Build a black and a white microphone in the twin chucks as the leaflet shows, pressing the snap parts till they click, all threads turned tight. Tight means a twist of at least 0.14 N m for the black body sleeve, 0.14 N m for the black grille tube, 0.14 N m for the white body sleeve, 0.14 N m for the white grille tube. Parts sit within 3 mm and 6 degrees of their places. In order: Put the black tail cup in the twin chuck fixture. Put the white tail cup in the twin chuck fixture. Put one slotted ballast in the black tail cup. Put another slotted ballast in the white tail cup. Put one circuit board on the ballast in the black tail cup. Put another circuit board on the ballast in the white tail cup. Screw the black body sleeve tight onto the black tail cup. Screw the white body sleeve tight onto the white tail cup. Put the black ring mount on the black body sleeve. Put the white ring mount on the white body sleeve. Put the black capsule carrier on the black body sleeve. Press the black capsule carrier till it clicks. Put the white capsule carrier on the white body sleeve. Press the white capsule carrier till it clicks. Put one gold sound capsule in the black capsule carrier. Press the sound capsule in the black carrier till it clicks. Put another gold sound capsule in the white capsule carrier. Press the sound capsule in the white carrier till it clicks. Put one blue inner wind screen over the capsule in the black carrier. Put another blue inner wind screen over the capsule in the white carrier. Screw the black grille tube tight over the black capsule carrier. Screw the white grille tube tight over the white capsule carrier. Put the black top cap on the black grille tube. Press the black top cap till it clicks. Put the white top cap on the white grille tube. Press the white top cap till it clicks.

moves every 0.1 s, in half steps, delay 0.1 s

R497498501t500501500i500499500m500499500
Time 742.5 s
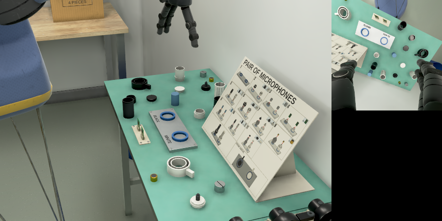C529 R511614601501600500441500580152t500408677i515590678m485590678e541492503

R497494501t500509500i500491500m500491500
R496488500t500512500i500488500m500488500
R496488500t500511500i500489500m500489500
Rt500509499i500490499m500490499
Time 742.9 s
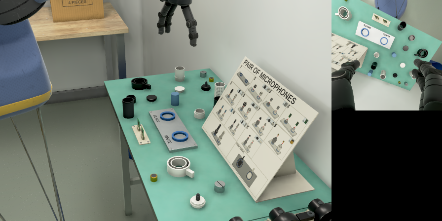C529 R511613601501600500441500580136t500420677i515578679m485578679e541491503

R497496501t500507500i500489500m500489500
Rt500506500i500489500m500489500
Rt500506500i500489500m500489500
Rt500507500i500489500m500489500
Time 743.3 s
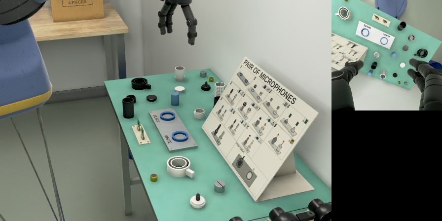C529 R511613601501600500441500580115t500428677i515566678m485566678e541491503

R496496500t500507500i500489500m500489500
R493494501t500508500i500489500m500489500
Rt500508500i500489500m500489500
Rt500509500i500488500m500488500
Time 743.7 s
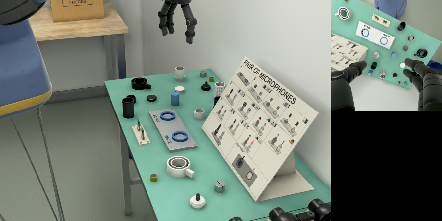C529 R510612601501600500441500580093t500437677i515553678m485553678e541491503

Rt500509500i500488500m500488500
Rt500509500i500489500m500489500
Rt500509500i500495500m500495500
Rt500511500i500496500m500496500
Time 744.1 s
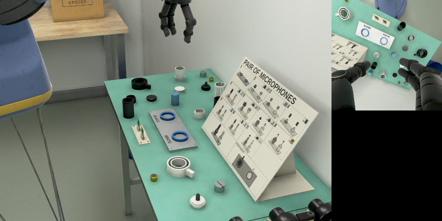C529 R510612601501600500441500580070t500448677i515540678m485540678e541491503

Rt500511500 B500505498
Rt500502499i500496499m500496499 B501515492
Rt500511498i500490498m500490498 B503526486
Rt500501500i500499500m500499500 B504537480
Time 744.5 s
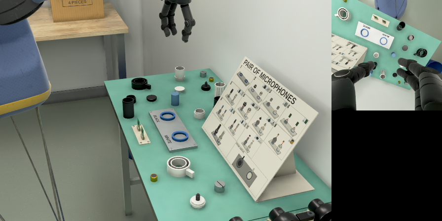C529 R510612603500600500442500582057t500456676i515536678m485536678e538491505

Rt500511498i500495499m500495499 B504547475
Rt500499501i500505501m500505501 B505555471
B506560469
B507564466
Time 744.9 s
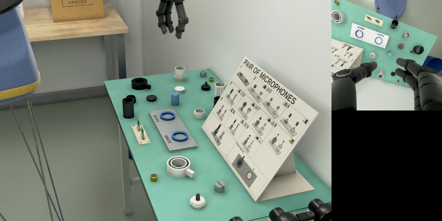C529 R505612611501600500450500586052t500461676i515536678m485536678e526491510

B507564466
B506562468
B506558470
B505550473
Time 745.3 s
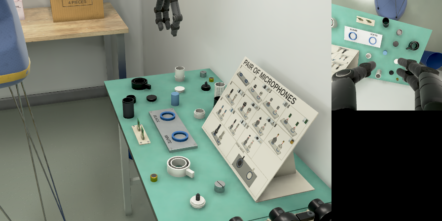C529 R502612620501600500458500591056t500460677i515538678m485538678e512491517

B504542478
B503532484
B501520490
hold
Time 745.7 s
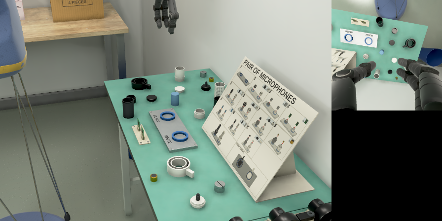C529 R501612626501600500463500593056t500460677i515538678m485538678e506491521

hold
hold
hold
hold
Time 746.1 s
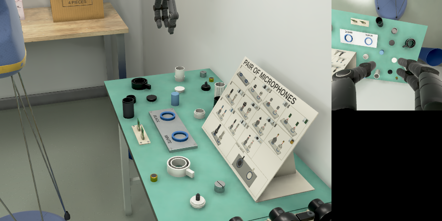C529 R501612625500600500463500593056t500460677i515538678m485538678e505491522

hold
hold
hold
R496500499
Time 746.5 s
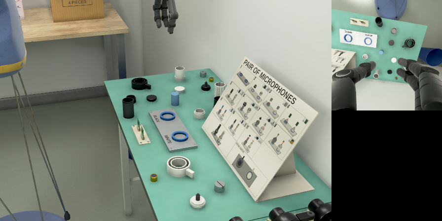C529 R501612625501600500463500593056t500460677i515538678m485538678e505491522

R488514500
R476530500
R465548500
R456564498
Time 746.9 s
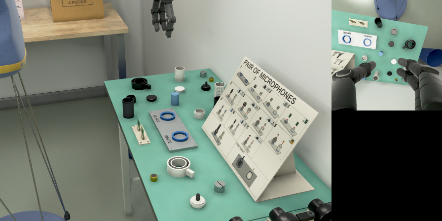C529 R497619625501600500463500593056t500460677i515538678m485538678e507495524

R446582496e517552517
R438594495e515556527
R436598495e517568528
R434600494e517576528
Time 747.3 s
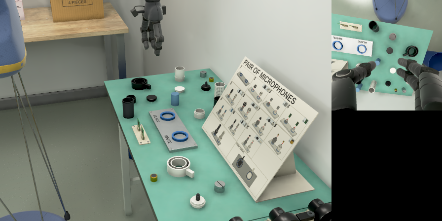C529 R485639624501600500463501593056t500460677i515538678m485538678e510507530

R436602495e515578531
R436602495e512580533
R440598495e508578532
R446590496e505574531
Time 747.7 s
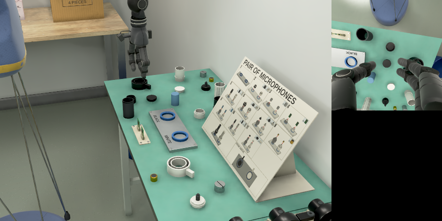C529 R471662623501600500463500593056t500460677i515538678m485538678e513524539

R456578496e504564523
R468562498
R480546498
R488532500
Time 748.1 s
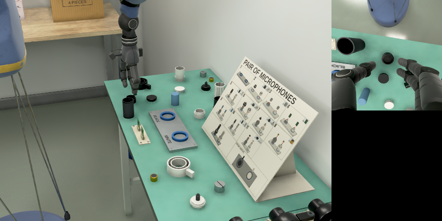C529 R464677622501600500463500593056t500460677i515538678m485538678e513536544

R494514499
hold
hold
hold
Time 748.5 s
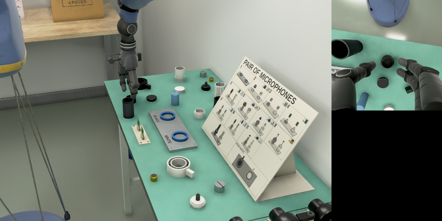C529 R464679622501600500463500593056t500460677i515538678m485538678e513537544

R499510504t500506500i500495500m500495500
R499524504500500502500
R498528502i500495500m500495500
R496526499t500506500i500495500m500495500
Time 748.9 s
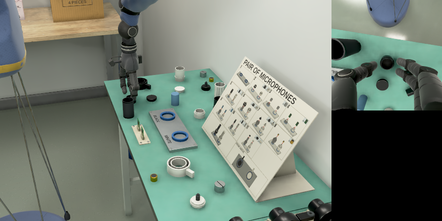C529 R464683623499600500463500593046t500465677i515534678m485534678e513541544

R498518502t500506500i500495500m500495500e499510504
R498508502t500506500i500495500m500495500e502502502
Rt500506500i500495500m500495500e501504496
Rt500501500i500499500m500495500
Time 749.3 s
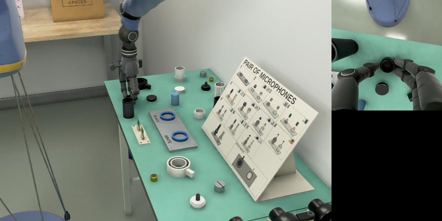C529 R464686623500600500463500593036t500470677i515529678m485529678e513543545

R496500499t500503499i500498500m500499500
Rt500507498i500496499m500496499
Rt500510497i500493498m500494498
Rt500510497i500492498m500493498
R498492502t500509497i500493498m500494498
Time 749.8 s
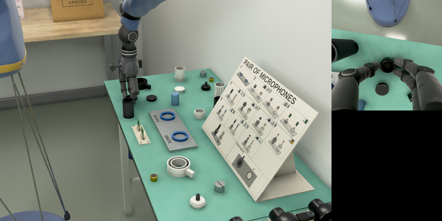C529 R464686622500600500463500593034t500472677i515528678m485528678e513543545

R500480500
R510468492
R525462476
R542464457e508466434
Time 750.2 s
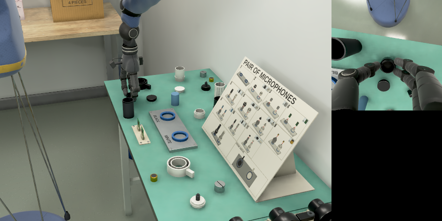C529 R467680620500600500463500593034t500472676i515528678m485528678e514538540

R558470439e507468414
R572474428e506472397
R579478421i500493498m500493498e504470387
R579484421t500509497e499476392
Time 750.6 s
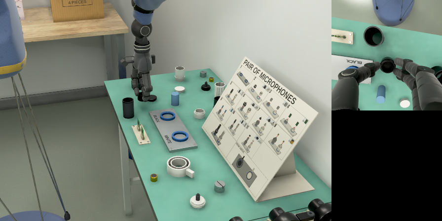C529 R482675604500600500463499593034t500472676i515528678m485528678e515531519

R575490424m500492498e494488397
R569494433i500492498e492496409
R557502445e493524417
R539508462e495538436
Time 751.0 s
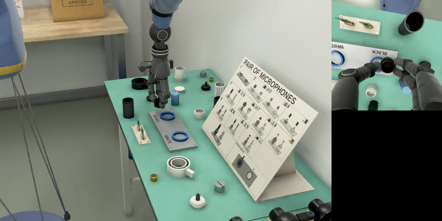C529 R497674589499600500463499593034t500472676i515528678m485528678e513531498

R521518475
R510514492
R500508498
hold
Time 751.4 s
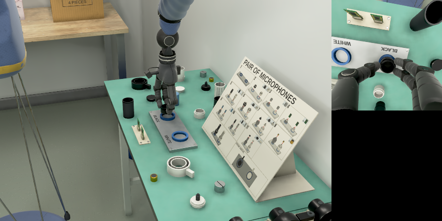C529 R501678586499600500463500593034t500472676i515528678m485528678e513535494

hold
R498496502500500498500
hold
hold
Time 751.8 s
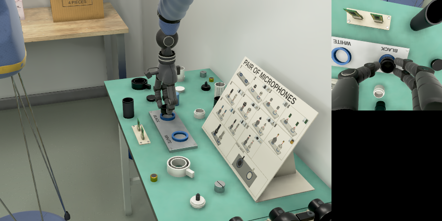C529 R501677586500600500463500593034t500472676i515528678m485528678e513535494

hold
R500504500
R502510498502500502500
R502512498
R500512500
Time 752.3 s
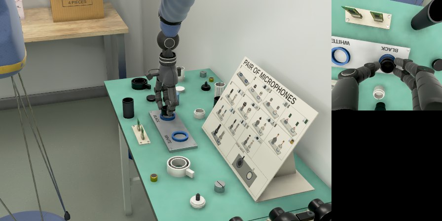C529 R501680585499600501463499593034t500472676i515528678m485528678e513537493

R498510502
R496506501
R498504502
R498504502
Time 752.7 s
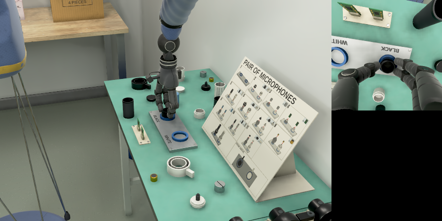C529 R502682586499600501463499593033t500472676i515528678m485528678e513538494

hold
hold
R496496499
R496492499
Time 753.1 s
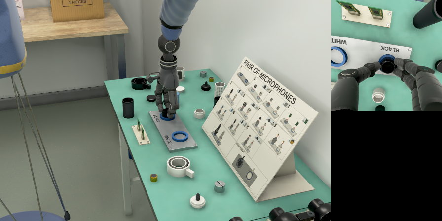C529 R502682586499600501463499593033t500472676i515528678m485528678e513539494

R498494502
R499496504
R499498504
R498500502
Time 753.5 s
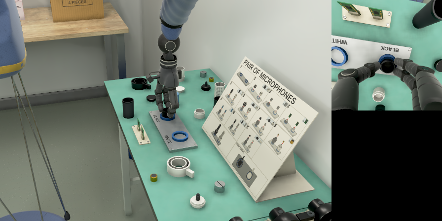C529 R502681586499600501463499593033t500472676i515528678m485528678e513538494

R498502500
R498502500
hold
hold
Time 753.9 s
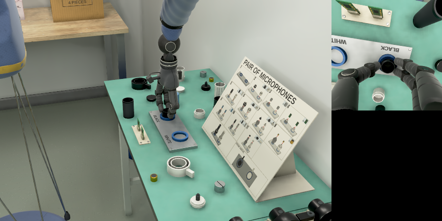C529 R502682586499600501463499593033t500472676i515528678m485528678e513539494

Rt500506498i500494498m500494498
Rt500502500i500498500m500498500
Rt500499500i500501500m500501500
Rt500498500i500502500m500502500
Rt500497500i500503500m500503500
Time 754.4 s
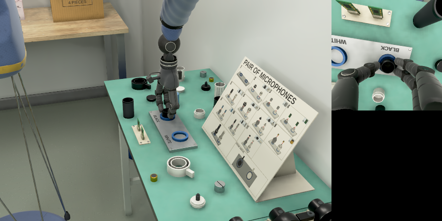C529 R502682586499600501463499593037t500471676i515530678m485530678e513539494

hold
R498498502
Ri500500499
Rt500499500i500499500
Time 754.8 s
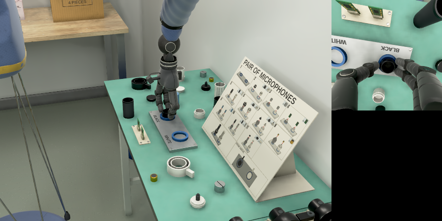C529 R502682586499600501463499593041t500469676i515532678m485532678e513539494

R497492504
R497486504498500498500t500499500
R497484504t500499500i500501500
R497486504
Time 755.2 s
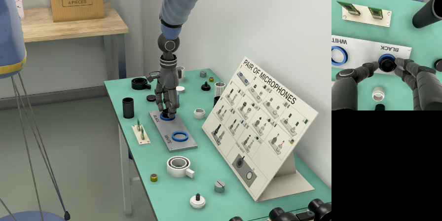C529 R502680586500600500463500593041t500468676i515531678m485532678e513538495

hold
R498496500
hold
hold
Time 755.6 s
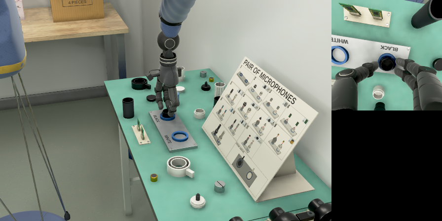C529 R502680586500600500463500593042t500467676i515532678m485532678e513537495

Rt500504500i500496500m500495500
Rt500510500i500489500m500494500
Rt500505500i500490500
Rt500505500i500495500m500494500
Rt500501500m500498500
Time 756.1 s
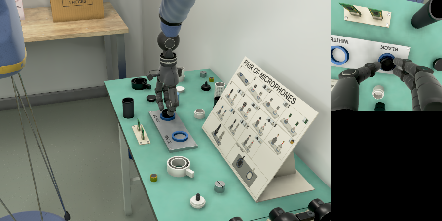C529 R502680586500600500463500593028t500474676i515524678m485526678e513537495

Rt500505499i500497499m500496499
Rt500506499i500496499m500496499
hold
R496498501i500496499e500500500
R496502501i500495499m500497499e500502500
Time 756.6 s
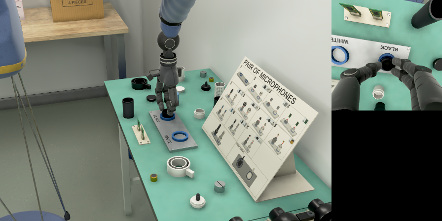C529 R502680586500600500463500593024t500476677i515523678m485523678e513537495

R496506499e500506500
R496510499t500505498e500510498
R498512500
R498514500
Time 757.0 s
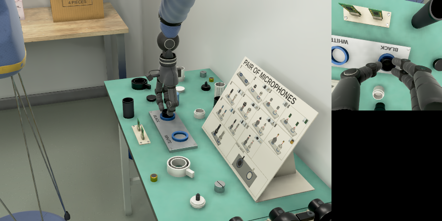C529 R502680586500600500463500593024t500476676i515523678m485523678e513537495

R496514499t500505499
R496514499i500496499
R496512499
R496506499
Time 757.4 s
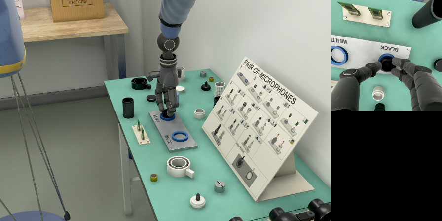C529 R502681586500600500463500593025t500475676i515523678m485523677e513537495

R496502501
R496494501
R496488501
R498490502
Ri500496499
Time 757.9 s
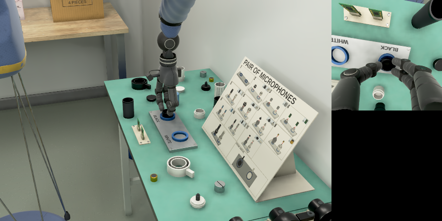C529 R502679586500600500463500593021t500478676i515521678m485522677e513537495

Rt500503500m500498500
Rt500503499i500497499
Rt500503499m500498499
R496500501
R496502501t500501500i500499500m500499500
R498508500t500499500m500501500
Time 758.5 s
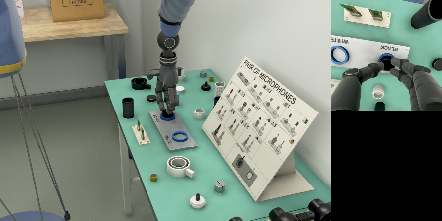C529 R502679586500600500463500593015t500482675i515519677m485520677e513537495

R498512500t500498501i500501501m500501501
R496516499t500497501m500502500
R496518499m500501501
R496522499
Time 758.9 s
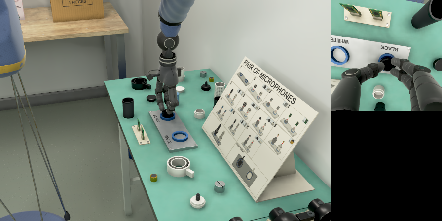C529 R502680586500600500463500593016t500482674i515520678m485521677e513537495

R496524499t500499501i500498499m500499500
hold
hold
R496516499m500499500
R496510499
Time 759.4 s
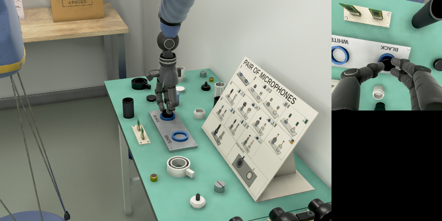C529 R502680586500600500463500593016t500482673i515520677m485521677e513538495

R496502501e500496500
R496494501e499496496
R496494501t500500502e499500496
Rt500501501i500498500m500499500
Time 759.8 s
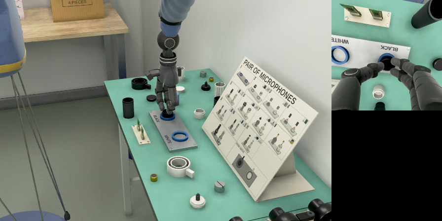C529 R502679586500600500463500593016t500482674i515520677m485520677e513536495

Ri500497500m500498500
Rt500502499i500497499
R498496500500502500500t500502499m500498499
R498484500500506500500t500496500i500502500m500503500
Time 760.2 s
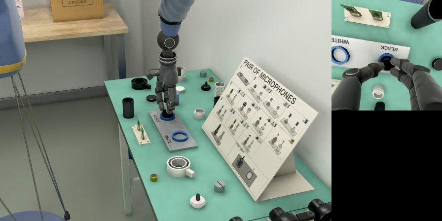C529 R502679586500600500463500593014t500483675i515519677m485520677e513536495

R504468501500512500500t500485502i500512501m500512501
R521462506500516500500t500478502i500519501m500518501
R543468512500520500500t500482502i500517501m500516501
R568482516500522500500e501492508
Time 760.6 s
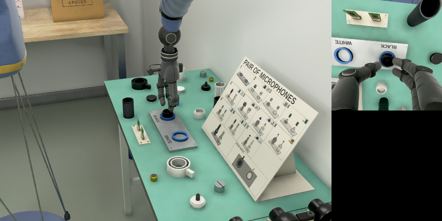C529 R505673587500600500472500596042t500467676i515532678m485532678e512533493

R586494519498522500500
R588504520498522500500t500498500
R580510516500524500500
R565516512500522498500
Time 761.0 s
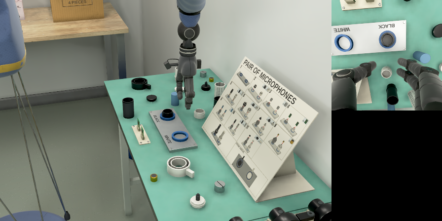C529 R523673591499600499489500599055t500460677i515538678m485538678e513534497

R547520510500520498500e503522515
R525522509500516498500e503518517
R511520504500514498500
R502510500
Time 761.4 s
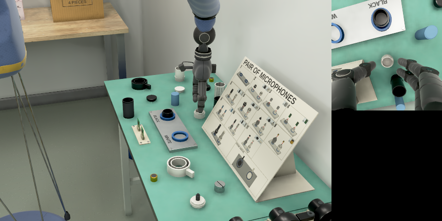C529 R533678592499600500504500600056t500460677i515538678m485538678e514538500

R498504500
R498498502500500498500
hold
R496498501t500505500i500496500m500496500
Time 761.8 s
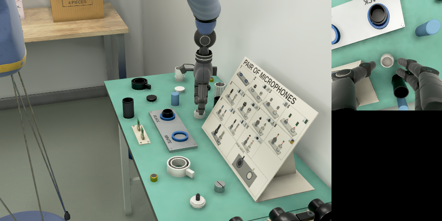C529 R533679592500600500506500600056t500460677i515538678m485538678e514538500

R494508501i500495500m500495500
R492520501t500505500i500495500m500495500
R492524501t500506500i500495500m500495500
R494522501t500506500i500495500m500495500
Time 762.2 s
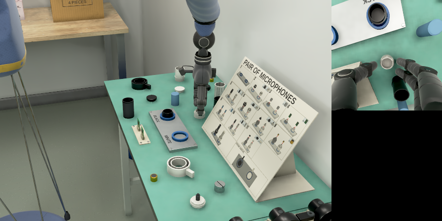C529 R532682592500600500506500600046t500465677i515533678m485534678e514541501

R498514502t500506500i500495500m500495500
R498508500t500506500i500495500m500495500
Rt500501500i500495500m500495500
R496500501t500502500i500499500m500499500
